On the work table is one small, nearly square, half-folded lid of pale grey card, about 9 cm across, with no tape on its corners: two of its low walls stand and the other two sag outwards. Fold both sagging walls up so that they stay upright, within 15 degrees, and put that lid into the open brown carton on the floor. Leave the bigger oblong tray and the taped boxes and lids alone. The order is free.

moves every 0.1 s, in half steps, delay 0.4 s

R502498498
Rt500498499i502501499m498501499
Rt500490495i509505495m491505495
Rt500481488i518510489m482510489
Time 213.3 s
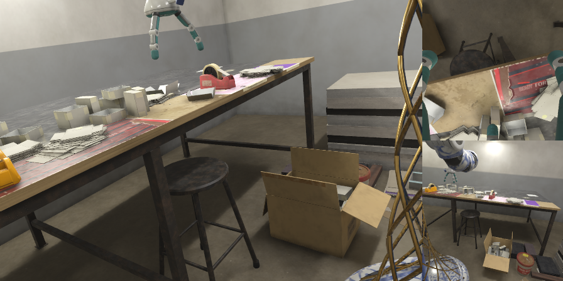C518 R472505468500600500401500484142t500418647i571541647m429541647e537434476

Rt500477483i522513484m478513484
Rt500481485i518510486m482510486
hold
Rt500496496
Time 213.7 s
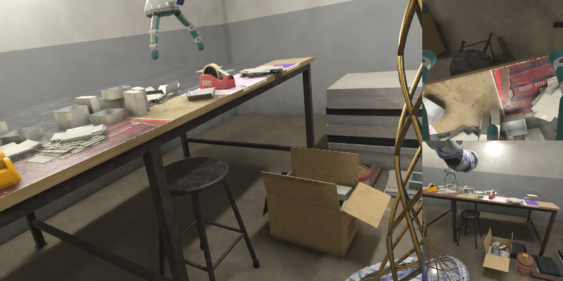C518 R472505468500600500401500484142t500416645i573542646m427542646e537434476

Ri501501498m499501498
Rt500501501i499500500m501500500
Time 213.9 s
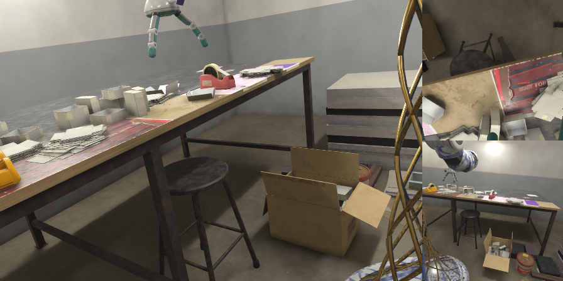C518 R472505468500600500401500484142t500398634i589551636m411551636e537434476

R501500504t500512510i488494508m512494508
R504502517500496502500
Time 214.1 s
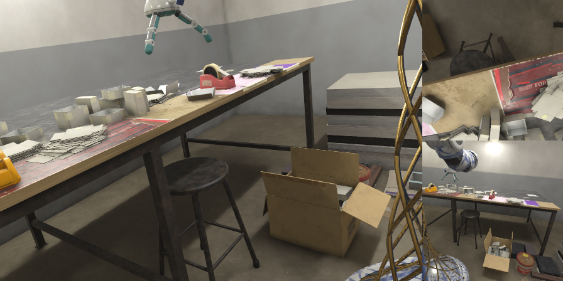C518 R472505468500600500401500484142t500391628i595555630m405555630e537434476

R507508539500492502500t500509506i490494507m510494507
R512514564501486504500t500507505i496498502m504498502
R517520595501480506500t500509505i495497503m505497503
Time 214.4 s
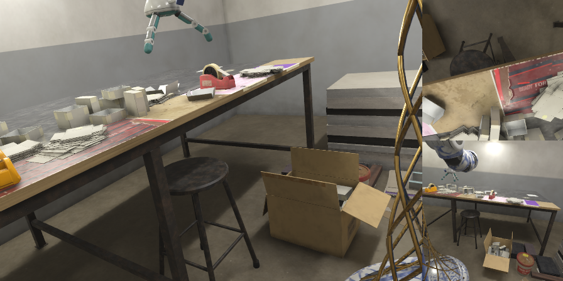C518 R472505468500600500401500484142t500391627i595555629m405555629e537434476

R522526620501476508500t500503503i498498502m502498502
R525530638501472508500t500503501i491495505m509495505
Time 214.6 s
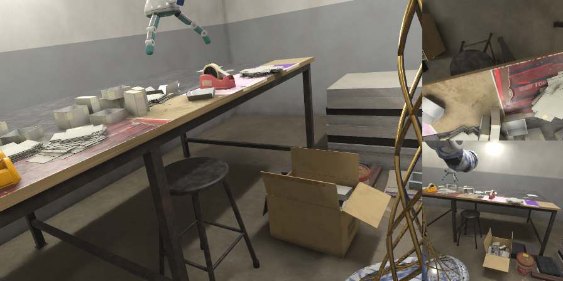C518 R472506469500600500401500483142t500401636i586550636m414550636e538435477

R528532647503470508500t500509504i483490509m517490509
R530534653503468508500t500499499i501500500m499500500
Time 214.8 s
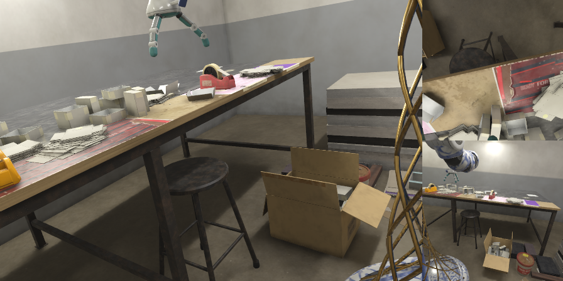C518 R473507475499600500402499479142t500404637i583548637m417548637e540436482

R530534653505466511500
R530536653507466511500
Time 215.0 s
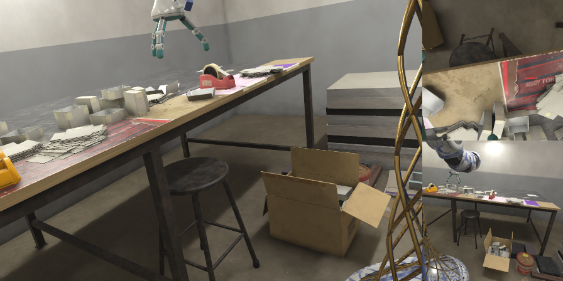C518 R474508482497600500403497474142t500408640i582547638m418547639e542437485

R532538651507466511500t500497499
R532542647508464513500
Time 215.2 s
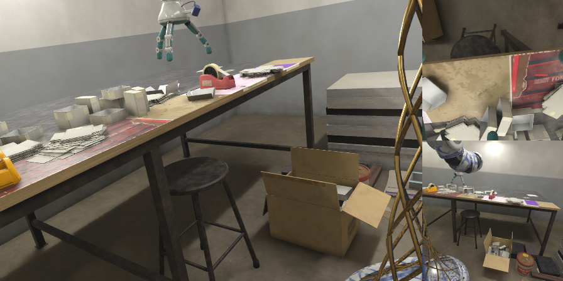C518 R476512496495600500407495464142t500412642i573542644m427542644e547441496

R533544645508462515500
R536550637508460515500
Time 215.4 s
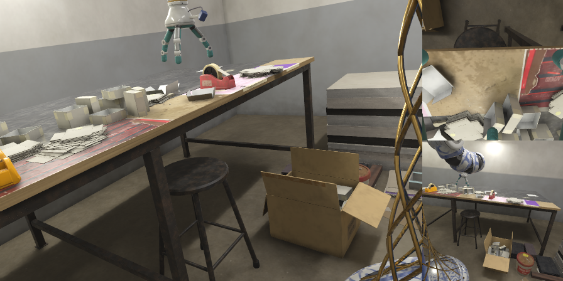C518 R478515508492600500411493456142t500408640i579545641m421545641e551443504

R534554629510460515500
R530556613510462515500
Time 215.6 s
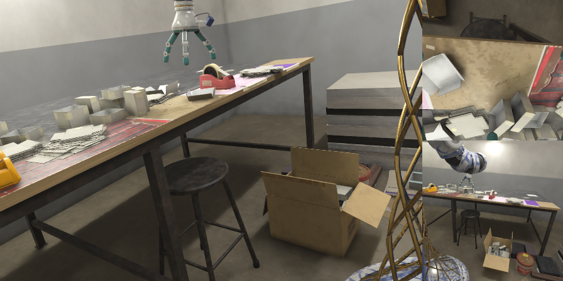C518 R481518520489599501415491448142t500406639i581546640m419546640e555445511

R527552594510466513500
R519542571509472511500
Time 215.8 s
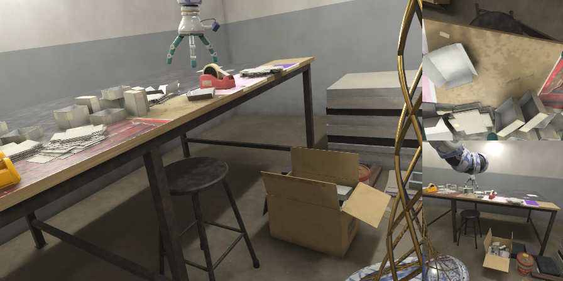C518 R483522532485599502422489439142t500406639i581546640m419546640e559448518

R514532548505480507500
R509520527503488504500
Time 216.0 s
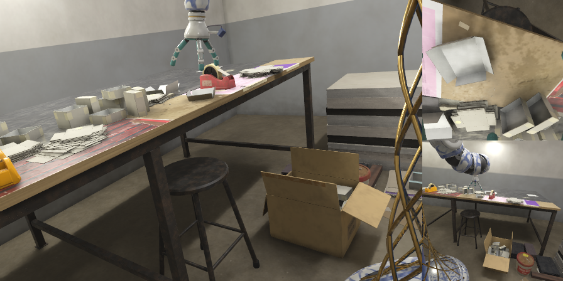C518 R485525540482598502427488432142t500406639i581546640m419546640e562449521

hold
R501504504502498502500
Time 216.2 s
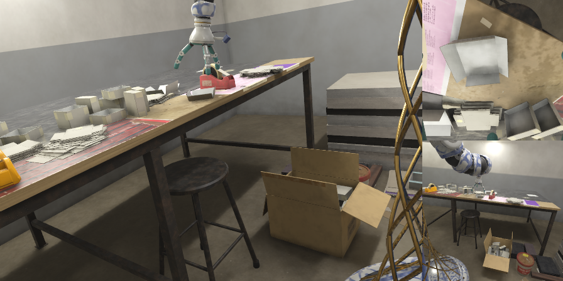C518 R487530550477597503437487423142t500406639i581546640m419546640e567454527

hold
hold
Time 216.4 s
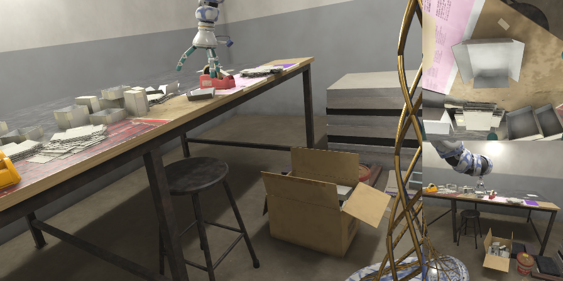C518 R489533554475597503442487420142t500406639i581546640m419546640e568456529

hold
hold
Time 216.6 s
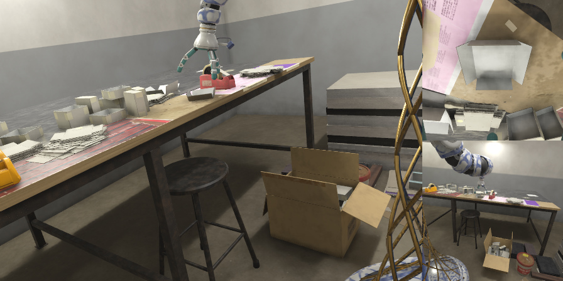C518 R489534554475597503443487419142t500406639i581546640m419546640e568456530

hold
R500498496
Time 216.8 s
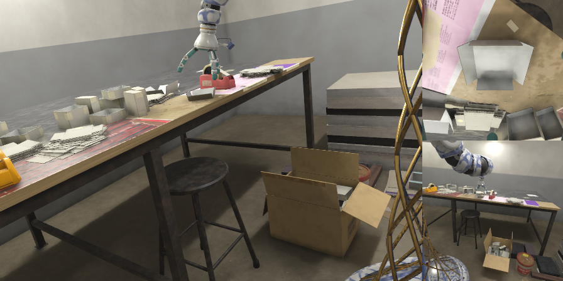C518 R489534555474597503443487419142t500406639i581546640m419546640e569456530

hold
hold
R500498496
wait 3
R496504498
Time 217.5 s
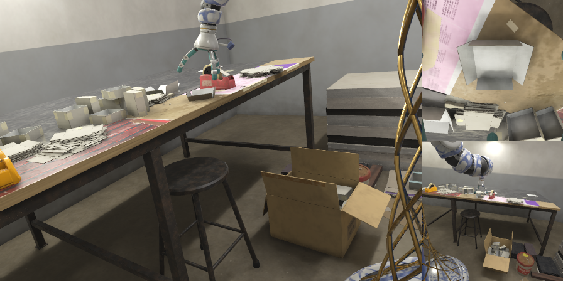C518 R489534554474597503443487419142t500406639i581546640m419546640e569456529

R488510497
R476520497
R464530498
R454540498500498500500
R448546498
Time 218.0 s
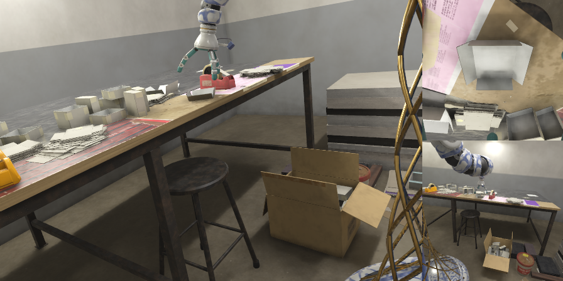C518 R488534554474597503443487419142t500406639i581546640m419546640e568457529

R448546500
R449544502
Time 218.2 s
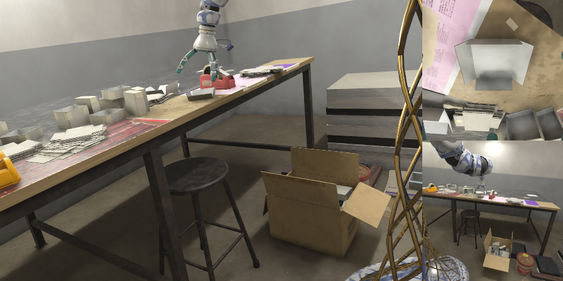C518 R487536554474597503443487419142t500406639i581546640m419546640e565458529

R457536503
R464530502
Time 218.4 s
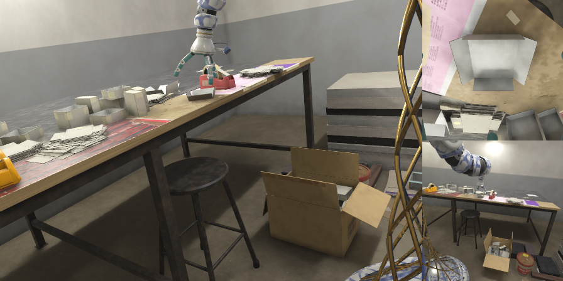C518 R483539554474597502443487419142t500406639i581546640m419546640e561460528

R474522501
R482514500
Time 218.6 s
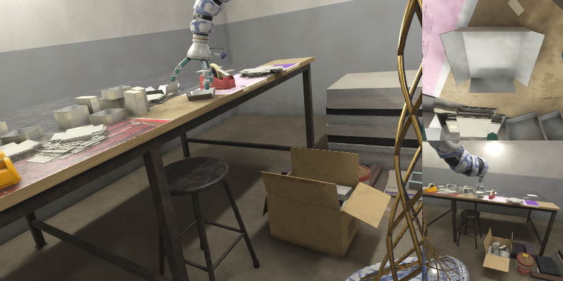C518 R480542554474597502444487418142t500406639i581546640m419546640e558461528

hold
R494502499
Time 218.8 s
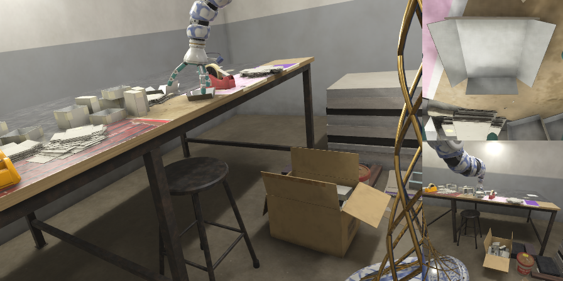C518 R475547555474597502444486418142t500406639i581546640m419546640e552465526

hold
hold
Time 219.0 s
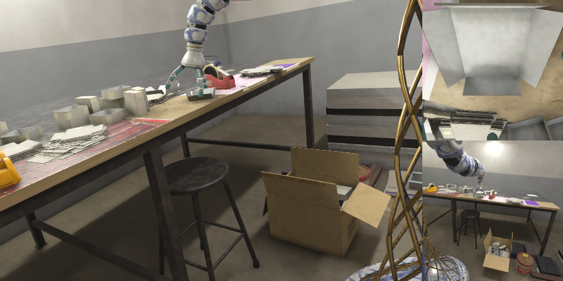C518 R473548555474597502444487418142t500406639i581546640m419546640e549466524

hold
hold
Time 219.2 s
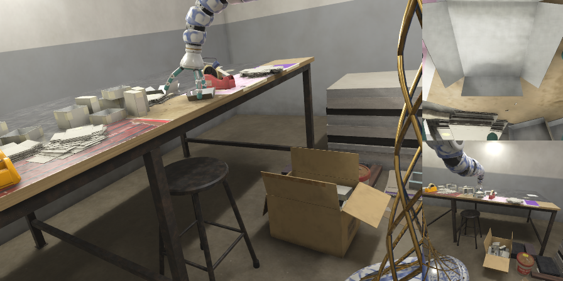C518 R472549555474597502444487418142t500406639i581546640m419546640e549466524

hold
hold
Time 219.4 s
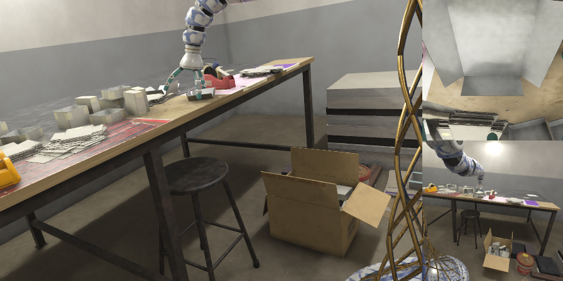C518 R472549555474597502444487418142t500406639i581546640m419546640e548466524

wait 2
R506496499t500511507i491496506m509496506
R508496497t500513507i489494507m511494507
R510494497t500513506i489494506m511494506
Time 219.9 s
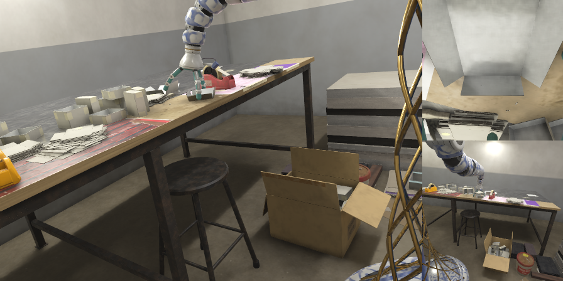C518 R472549555474597502444487418142t500406639i581546640m419546640e548466523

R510496497t500509502i490494503m510494503
R510496497i491495501m509495501
R508496497i488493500m512493500
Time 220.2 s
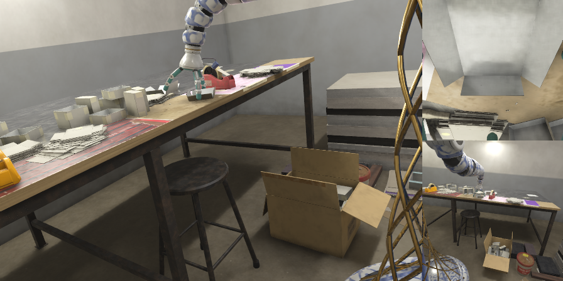C518 R472549555474597502444487418142t500407641i580546640m420546640e548466523

R508496499t500503500i489494500m511494500
R507496495t500507500i489494500m511494500
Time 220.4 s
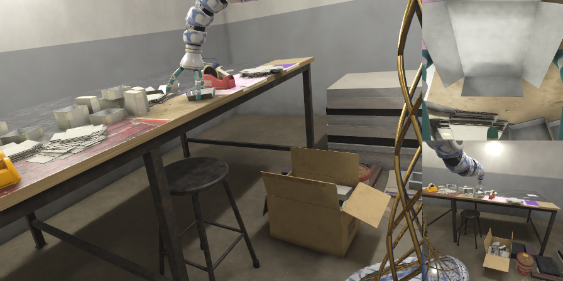C518 R473549555474597503444487418142t500418646i572542645m428542645e549466524

Rt500511500i489493500m511494500
R506498497t500498500i489493500m511494500
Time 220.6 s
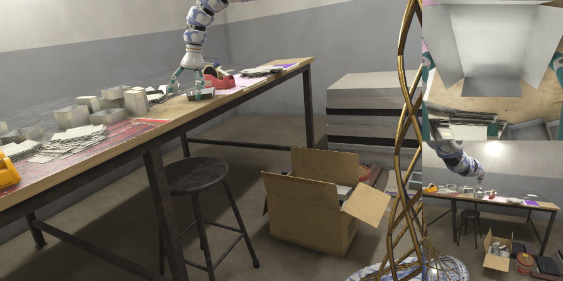C518 R474549555474597503444487418136t500422646i565538646m435538647e551466525

R506498497t500494500i499499500m511494500
R508496497t500494500i499499500m506497500
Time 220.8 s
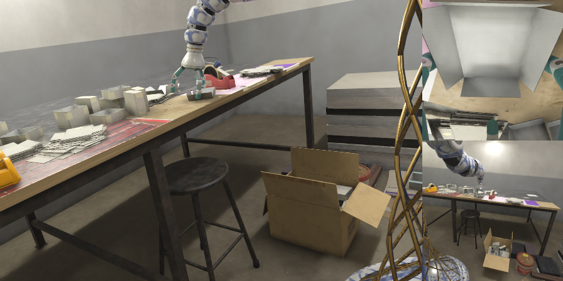C518 R474549555474597503444487418124t500424646i558534646m442533646e551466525

Rt500508500i497498500m502499500
R506496497i494497500
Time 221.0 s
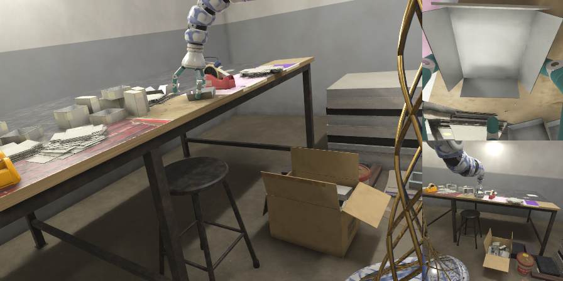C518 R474548555474597503444487418111t500430646i552531646m448530646e552466525

R506496499t500510500i494496500m501499500
R506496497t500506500i493496500m503498500
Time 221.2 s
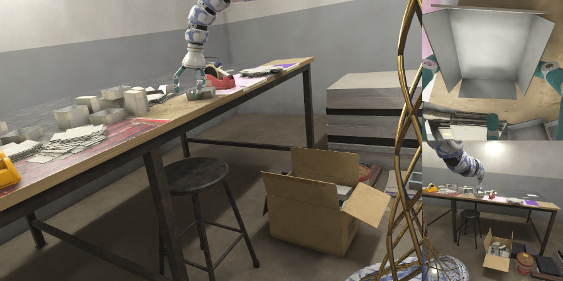C518 R475548555474597503444487418108t500424646i550529646m454527646e553466525

R507496495t500505500
Rt500505500i495497500m504497500
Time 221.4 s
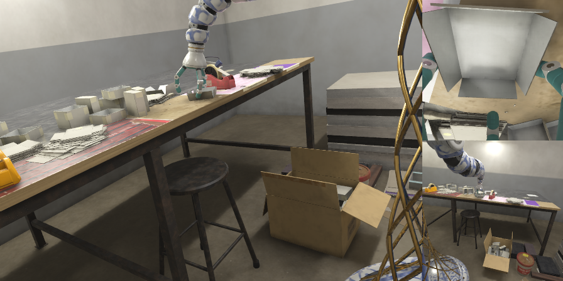C518 R475548554474597503444487418107t500425647i550529646m456526646e553466525

R506498497t500506500i496497500m504497500
R506498499t500506500i496497500m504497500
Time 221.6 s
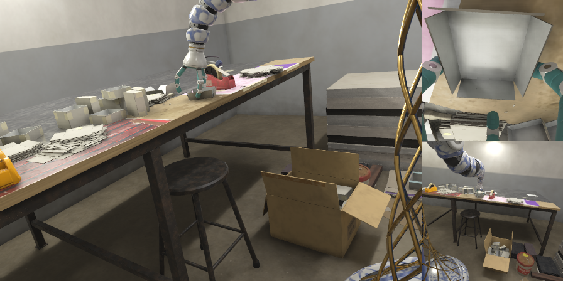C518 R476548554474597503444487418098t500433647i546527646m456526646e554466526

R506496499t500505500i495496500m504498500
R506496497t500505500i495496500m504498500
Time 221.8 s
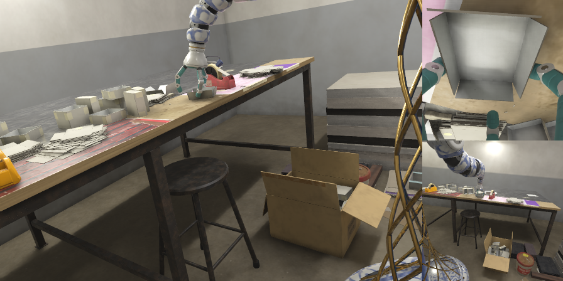C518 R476548554474597503444487418094t500435647i543526646m457525646e554466526

Ri495496500m504498500
R504496497t500505501
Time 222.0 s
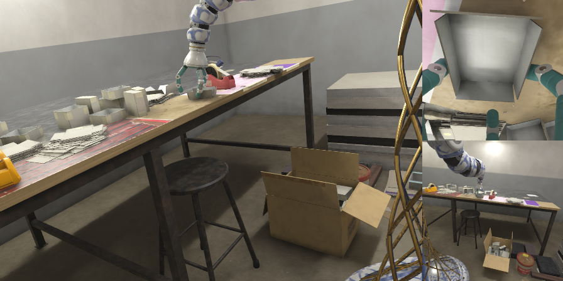C518 R476548554474597503444487418089t500438646i542525646m459523646e554466526

hold
R502498496t500504500
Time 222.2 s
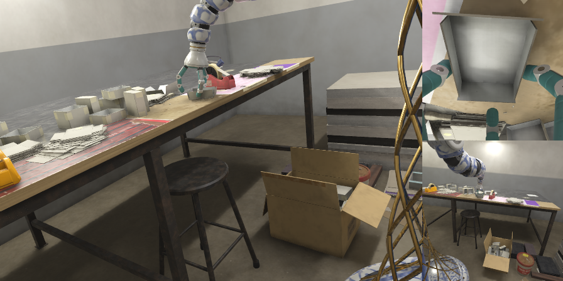C518 R477548554474597503444487418083t500441646i539523646m462522646e555466526

R502498498
hold
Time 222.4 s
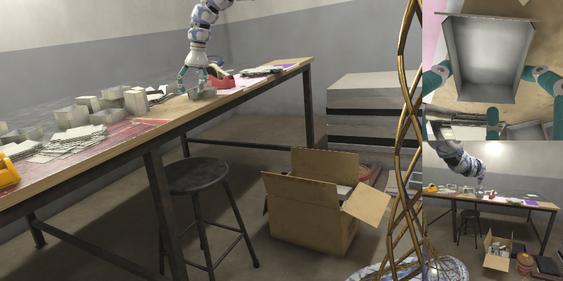C518 R477548554474597503444487418081t500441646i538523647m464521646e556466526

hold
hold
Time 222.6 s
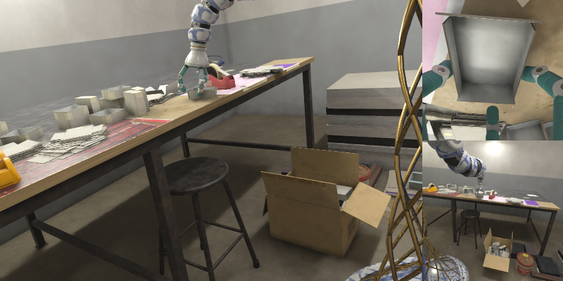C518 R478548554474597503444487418080t500442647i538524647m465520647e556465526

R500492498
R500484498
